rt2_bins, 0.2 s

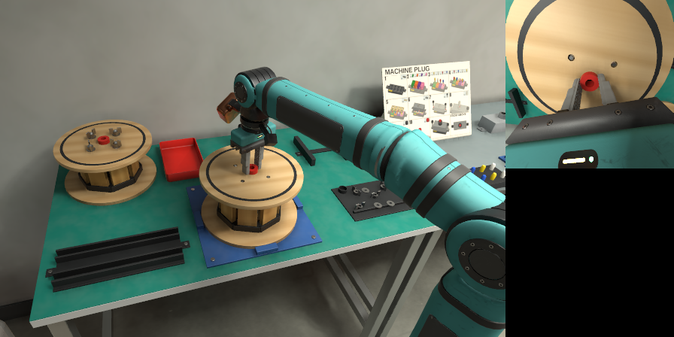R 617 -7 173, 0 0 -100, -3 100 0, 31. Camera 38 474 728, 61 -51 -60, -61 -79 5

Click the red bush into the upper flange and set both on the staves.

0 128 128 124 128 128 128 205
